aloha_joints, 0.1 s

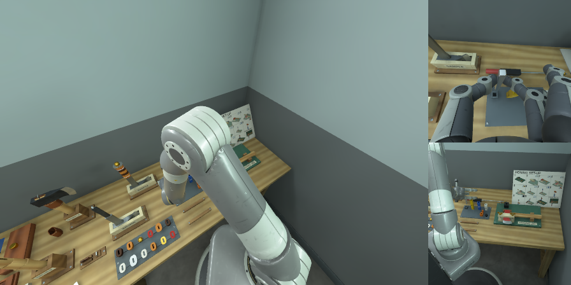R joints -56 36 7 129 50 -44 82, 417 468 172, 62 42 -66, 60 -80 4, 6, tips 0 -16 175, 30 97 175, 0 13 178, -30 99 175. Torso joints 808. Base. Camera 19 165 917, 68 7 -73, 10 -99 0
[-0.975, 0.624, 0.114, 2.259, 0.870, -0.766, 1.423, 0.04, 0.000, -0.016, 0.175, 0.030, 0.097, 0.175, 0.000, 0.013, 0.178, -0.030, 0.099, 0.175, 0.808, 0.000, 0.000, 0.000]

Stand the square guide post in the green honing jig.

[-0.886, 0.617, 0.104, 2.221, 0.761, -0.693, 1.399, 0.00, 0.000, 0.001, 0.168, 0.030, 0.095, 0.176, 0.000, -0.011, 0.165, -0.030, 0.098, 0.176, 0.808, 0.000, 0.000, 0.000]
